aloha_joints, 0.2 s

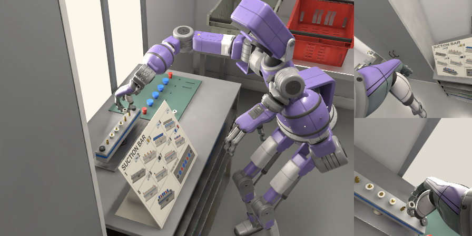R joints 121 45 -100 85 55 -79 89, 636 -288 929, -1 0 -100, 74 -67 -1, 12, tips 15 33 124, 24 62 125, 7 59 126, -10 43 56. L joints 113 70 -27 103 81 -114 23, 434 388 1221, 0 0 -100, -100 0 0, 96, tips 15 12 123, 21 -106 124, 4 -106 125, -13 -107 122. Torso joints 397. Base. Camera 953 1165 2033, -28 -73 -62, -93 36 0
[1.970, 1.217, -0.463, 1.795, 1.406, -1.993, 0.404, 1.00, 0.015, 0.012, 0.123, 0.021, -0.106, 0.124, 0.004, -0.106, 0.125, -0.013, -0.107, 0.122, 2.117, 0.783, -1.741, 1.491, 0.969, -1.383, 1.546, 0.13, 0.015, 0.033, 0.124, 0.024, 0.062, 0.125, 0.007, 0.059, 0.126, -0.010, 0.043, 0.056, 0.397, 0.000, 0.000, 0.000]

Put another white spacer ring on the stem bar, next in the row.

[1.969, 1.218, -0.462, 1.796, 1.407, -1.992, 0.405, 1.00, 0.015, 0.012, 0.123, 0.021, -0.106, 0.124, 0.004, -0.106, 0.125, -0.013, -0.107, 0.122, 2.095, 0.764, -1.744, 1.468, 0.950, -1.363, 1.557, 0.00, 0.016, 0.044, 0.121, 0.023, 0.056, 0.124, 0.006, 0.054, 0.123, -0.010, 0.042, 0.056, 0.397, 0.000, 0.000, 0.000]
